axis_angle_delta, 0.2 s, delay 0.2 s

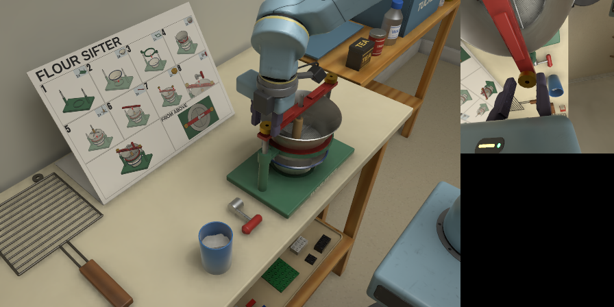R 440 201 1015, 0 0 -100, -100 5 0, 36. Camera 101 701 1509, 49 -55 -68, -75 -66 0

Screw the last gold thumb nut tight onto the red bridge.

position: 0.5 -1.2 0.0; rotation: 0.00 0.00 1.00 48.0
